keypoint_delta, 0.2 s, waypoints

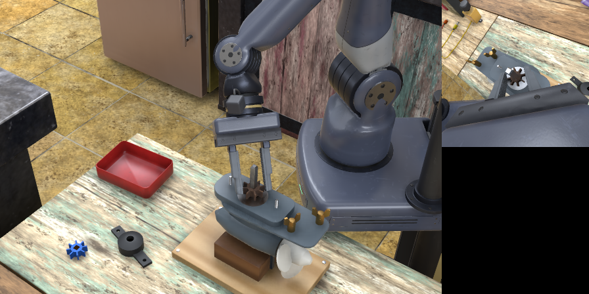R 54 785 812, 12 74 -66, -99 2 -16, 39. Camera 1790, 0 65 76, 100 0 0

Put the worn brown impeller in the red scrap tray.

R500485500490500498510500502
